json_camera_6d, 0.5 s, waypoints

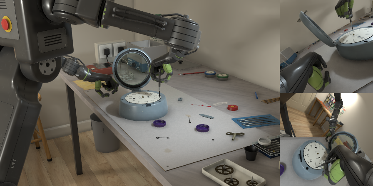R 77 -42 1409, -4 91 42, -87 -24 43, 0, tips 17 35 107, 19 53 108, 7 45 63, -10 43 56, -22 41 51. L -129 13 1586, 40 89 22, -86 45 -23, 3, tips 17 -34 107, 18 -60 107, 6 -43 74, -10 -40 66, -21 -39 59. Base. Camera 554, -4 -94 -33
{"right": {"position": [0.077, -0.042, 1.409], "rotation": [-0.496, 0.348, -0.795, -0.867, -0.243, 0.434], "gripper": 0.000, "thumb": [0.017, 0.035, 0.107], "index": [0.019, 0.053, 0.108], "middle": [0.007, 0.045, 0.063], "ring": [-0.010, 0.043, 0.056], "little": [-0.022, 0.041, 0.051]}, "left": {"position": [-0.129, 0.013, 1.586], "rotation": [0.305, 0.098, -0.947, -0.864, 0.447, -0.231], "gripper": 0.003, "thumb": [0.017, -0.034, 0.107], "index": [0.018, -0.060, 0.107], "middle": [0.006, -0.043, 0.074], "ring": [-0.010, -0.040, 0.066], "little": [-0.021, -0.039, 0.059]}, "base": [0.000, 0.000, 0.000]}

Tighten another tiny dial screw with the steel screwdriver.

{"right": {"position": [0.078, -0.040, 1.410], "rotation": [-0.552, 0.338, -0.763, -0.833, -0.263, 0.486], "gripper": 0.000, "thumb": [0.020, 0.048, 0.100], "index": [0.022, 0.040, 0.099], "middle": [0.007, 0.045, 0.063], "ring": [-0.011, 0.043, 0.056], "little": [-0.021, 0.041, 0.052]}, "left": {"position": [-0.129, 0.013, 1.586], "rotation": [0.304, 0.098, -0.947, -0.864, 0.447, -0.231], "gripper": 0.003, "thumb": [0.017, -0.034, 0.107], "index": [0.018, -0.060, 0.107], "middle": [0.006, -0.043, 0.073], "ring": [-0.010, -0.040, 0.066], "little": [-0.021, -0.039, 0.059]}, "base": [0.000, 0.000, 0.000]}
